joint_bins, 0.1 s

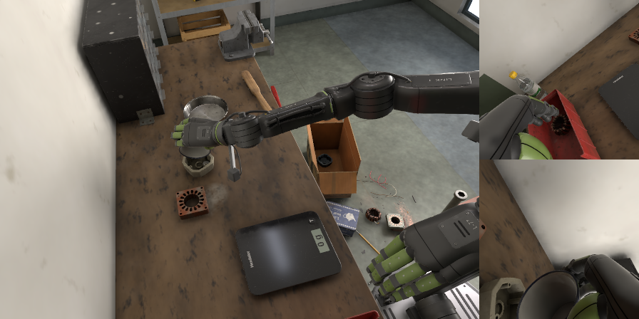R joints 71 38 -71 40 17 -47 31, 704 -537 948, 10 -62 -78, 95 -17 26, 75, tips 15 2 125, 21 93 126, 4 93 126, -13 91 122, -28 91 108. L joints 108 14 -85 110 73 -96 94, 424 -29 1121, 0 0 -100, -100 0 0, 96, tips 15 12 123, 21 -106 124, 4 -106 125, -13 -107 122, -28 -104 102. Torso joints 440. Camera 690 106 1610, -10 -63 -77, -97 24 -7

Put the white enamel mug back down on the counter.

127 131 134 131 140 130 125 160 128 128 128 128 128 128 128 128 128 128 128 128 128 128 128 128 128 128 128 128 128 128 255 128 128 128 128 128 128 128 128 128 128 128 128 128 128 128 128
